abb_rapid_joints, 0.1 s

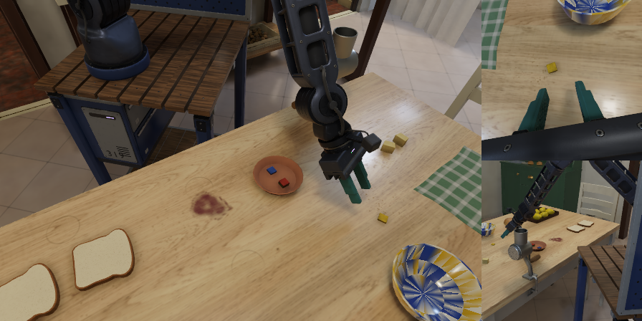R joints -78 44 -17 105 -50 -12 -121, 499 682 70, 27 56 -78, 89 -45 -1, 40. Camera 939 499 604, -65 -13 -75, -21 98 2
MoveAbsJ [-78.1,44.4,-17.4,105.2,-49.6,-11.5,-121.3], vmax, fine, tool0;
g_MoveTo 39.7;

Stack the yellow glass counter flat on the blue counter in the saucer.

MoveAbsJ [-78.5,50.1,-18.6,98.5,-49.8,-16.6,-124.0], vmax, fine, tool0;
